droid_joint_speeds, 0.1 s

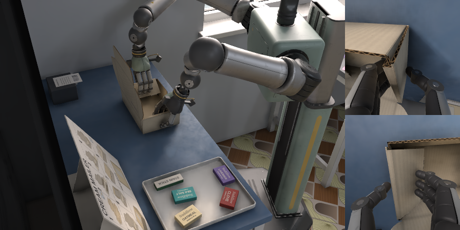R joints 110 34 -115 94 -70 20 40, 568 -180 864, -2 13 -99, -33 94 12, 52, tips 0 -34 145, 23 35 147, 0 35 147, -23 34 147. L joints 116 12 -122 123 -58 -19 122, 498 33 835, 45 -7 -89, -22 96 -19, 13, tips 0 15 145, 23 -14 146, 0 -15 147, -23 -14 147. Torso joints 625. Base. Camera 599 1220 1820, -9 -78 -62, -99 11 1

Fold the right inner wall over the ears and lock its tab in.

[0.03, 0.07, 0.00, 0.48, 0.07, -0.67, 0.37, 0.62, 0.000, -0.013, 0.000, 0.000, -0.024, 0.003, 0.000, -0.026, 0.001, 0.000, 0.024, 0.001, 0.00, 0.00, 0.00, 0.00, 0.00, 0.00, 0.00, 0.91, 0.000, 0.000, 0.000, 0.000, 0.000, 0.000, 0.000, 0.000, 0.000, 0.000, 0.000, 0.000, 0.000, 0.000, 0.000, 0.00]
